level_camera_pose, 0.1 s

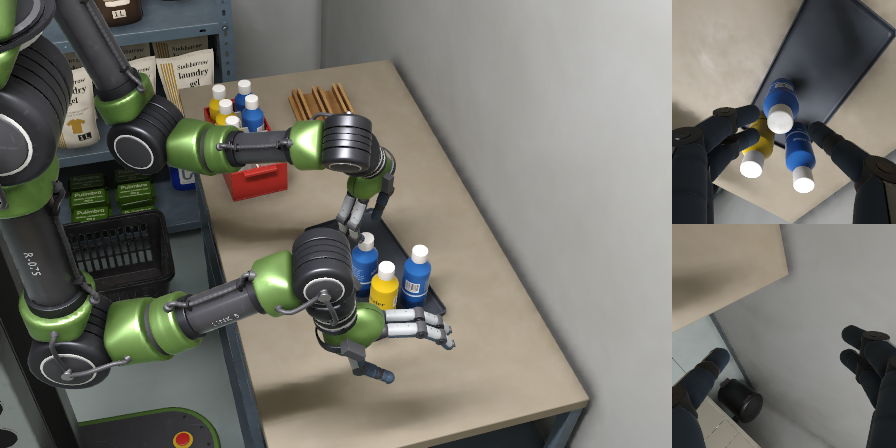R 137 916 646, 78 62 6, 62 -78 5, 100, tips 0 -59 146, 12 58 147, -12 58 147. L 83 979 968, -1 100 0, 64 0 77, 42, tips 0 30 145, 12 -29 146, -12 -29 147. Base. Camera 1153, 2 71 70, 100 -3 0
R534729412578562506562422505100t500500500i500500500m500500500 L521745492499600500564500577042t500500500i500500500m500500500 B500500500

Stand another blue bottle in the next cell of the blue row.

R534729412578562506562421505100i500500501 L522745491500600500565500576042m500499500
